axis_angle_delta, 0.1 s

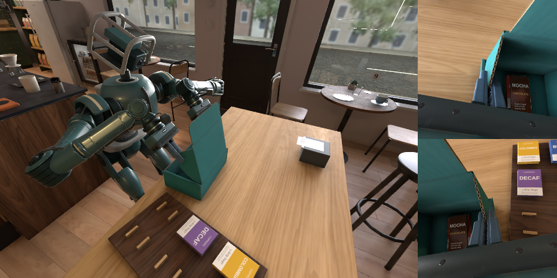R 509 -212 170, 69 9 -72, 14 -99 1, 3. L 498 22 161, 68 -1 -73, -4 -100 -2, 3. Base. Camera 830 -595 593, -41 72 -57, 86 51 3

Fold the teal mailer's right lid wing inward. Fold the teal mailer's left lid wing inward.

right position: -0.6 0.8 -0.7; rotation: 0.28 -0.35 -0.89 8.4; gripper: 0.5
left position: -0.6 -1.1 -0.6; rotation: -0.21 -0.40 0.89 8.9; gripper: 0.5
base: 0.0 0.0 0.0
